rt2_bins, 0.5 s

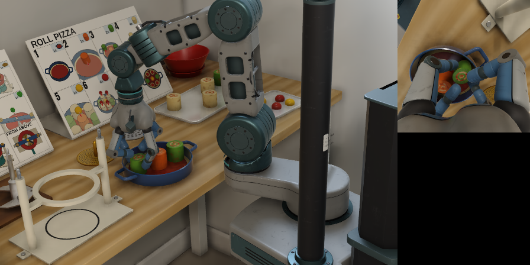R 457 210 52, 0 0 -100, 99 14 0, 32, tips 0 -29 158, 21 0 125, 0 22 157, -21 0 125. Camera -734 979 812, 70 -57 -44, -65 -76 -5

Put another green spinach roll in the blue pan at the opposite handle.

0 128 128 123 128 128 128 219 128 121 129 128 128 128 128 135 129 128 128 128
